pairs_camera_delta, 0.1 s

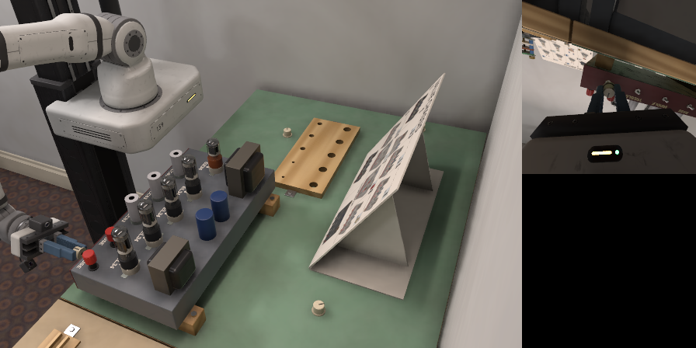R -378 158 1019, 90 24 -36, 42 -24 88, 19. Base. Camera 795, -6 -78 -62

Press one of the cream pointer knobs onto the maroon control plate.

position x=+0 y=+0 z=+0 rotation rx=+0.1 ry=-0.1 rz=-0.1 grip=-19 | base forward=+0 left=+0 turn_left=+0.0
